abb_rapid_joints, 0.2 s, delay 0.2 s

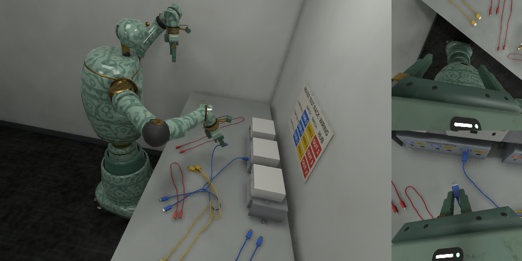R joints 110 70 -109 117 83 -71 74, 538 -338 112, 51 0 -86, 3 -100 1, 15. L joints 141 31 -81 110 -94 130 -140, 332 105 393, 0 1 -100, 0 -100 -1, 110. Torso joints 271. Base. Camera 215 -1102 793, 18 78 -60, 98 -18 7
T_ROB_R: MoveAbsJ [110.2,69.8,-108.9,117.2,83.1,-71.0,73.5], vmax, fine, tool0;
T_ROB_R: g_MoveTo 14.7;
T_ROB_L: MoveAbsJ [140.7,31.1,-81.2,110.0,-93.6,130.4,-140.2], vmax, fine, tool0;
T_ROB_L: g_MoveTo 110.0;
Set_torso [270.9];
Set_base [0.0,0.0,0.0];

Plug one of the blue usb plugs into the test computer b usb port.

T_ROB_R: MoveAbsJ [109.2,51.7,-107.7,96.6,86.6,-80.3,95.8], vmax, fine, tool0;
T_ROB_R: g_MoveTo 0.0;
T_ROB_L: MoveAbsJ [140.8,31.1,-81.2,109.9,-93.6,130.5,-140.3], vmax, fine, tool0;
